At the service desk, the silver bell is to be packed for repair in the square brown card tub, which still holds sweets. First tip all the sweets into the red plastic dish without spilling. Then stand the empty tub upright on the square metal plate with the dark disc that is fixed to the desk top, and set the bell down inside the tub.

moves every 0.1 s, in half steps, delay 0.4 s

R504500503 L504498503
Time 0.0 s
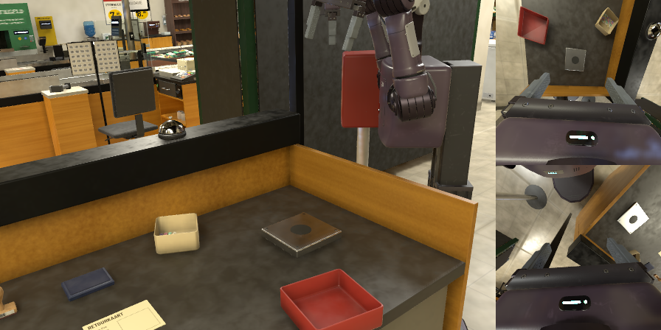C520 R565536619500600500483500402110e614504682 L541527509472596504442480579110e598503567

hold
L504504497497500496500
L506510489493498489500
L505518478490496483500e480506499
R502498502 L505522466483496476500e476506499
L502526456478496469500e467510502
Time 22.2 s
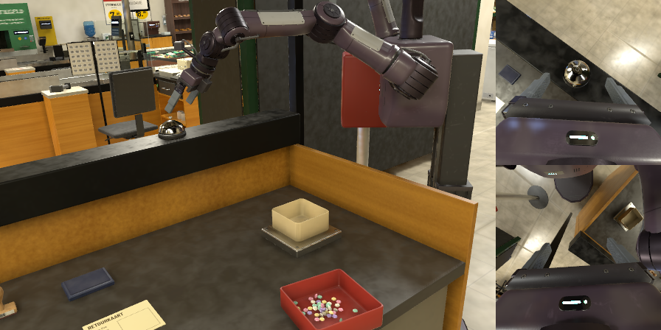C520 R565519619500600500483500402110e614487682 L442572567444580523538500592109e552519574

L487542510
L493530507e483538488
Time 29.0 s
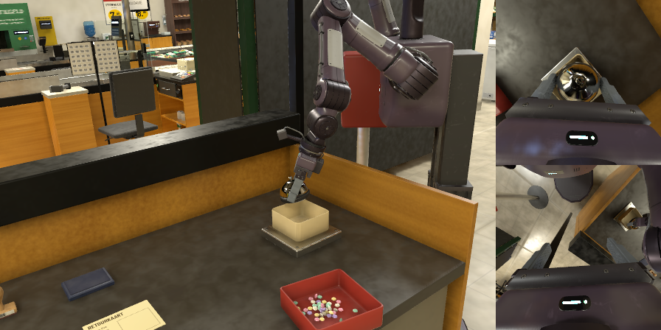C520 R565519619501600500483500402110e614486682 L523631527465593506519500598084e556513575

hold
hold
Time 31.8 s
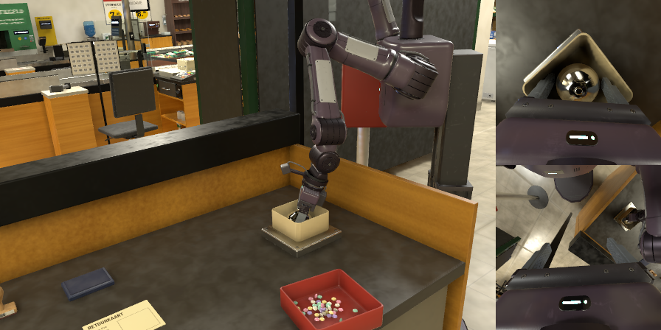C520 R565519619501600500483500402110e614486682 L524652527465593507519500598091e546528568

L506426501500500500518
L514420500
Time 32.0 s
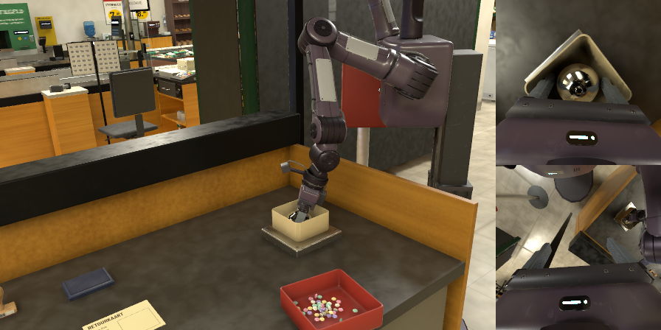C520 R565519619501600500483500402110e614486682 L524650527465593507519500598091e547525568

L525420497e542448518
L529430496
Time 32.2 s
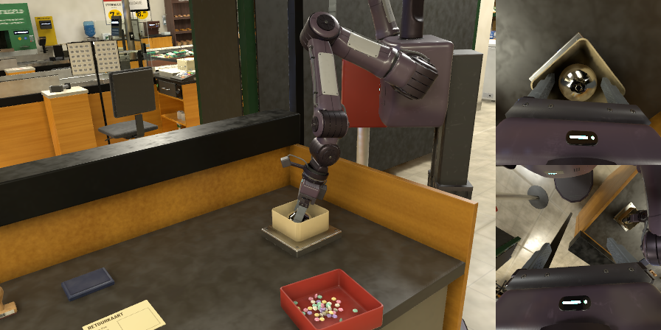C520 R565519619501600500483500402110e614486682 L524644526465593507519500598091e550520570

L529444496
L523462497
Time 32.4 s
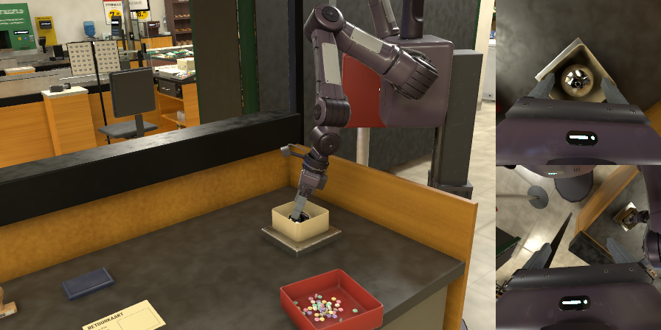C520 R565519619501600500483500402110e614486682 L525636526465593506519500598091e554515573

L514476498
L508488501
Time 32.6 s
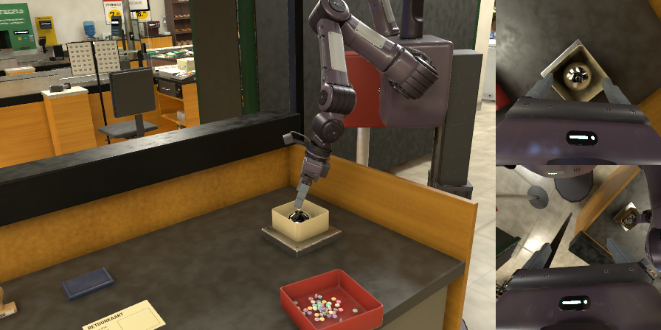C520 R565519619501600500483500402110e614487682 L527627526465593506519500598109e559509575

hold
hold
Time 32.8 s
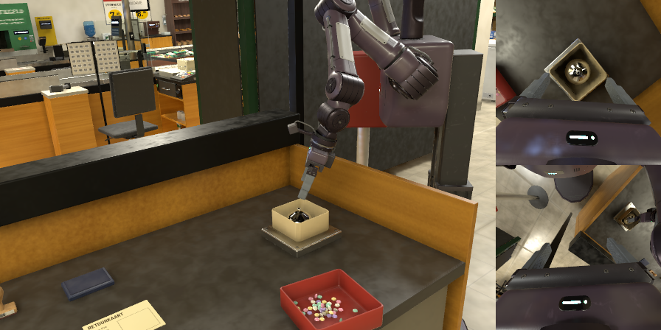C520 R565519619501600500483500402110e614487682 L530622525465593506519500598109e561507576

hold
hold
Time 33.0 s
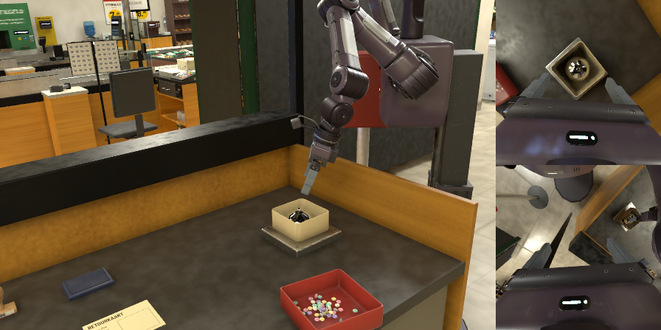C520 R565519619501600500483500402110e614487682 L531620525465593506519500598109e562506576

hold
hold
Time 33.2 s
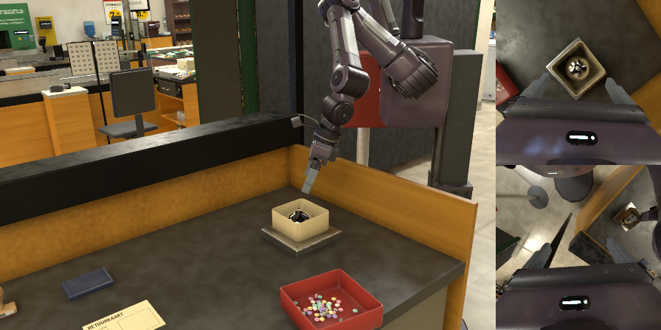C520 R564519619501600500483500402110e614487682 L531620525465593507519500598109e562506576

hold
hold
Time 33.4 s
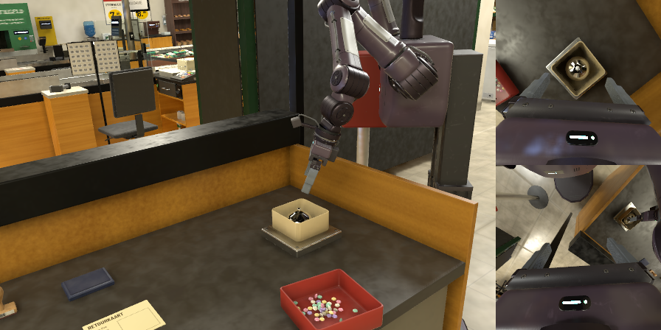C520 R565519619501600500483500402110e614487682 L531620525465593507519500598109e562506576

hold
hold
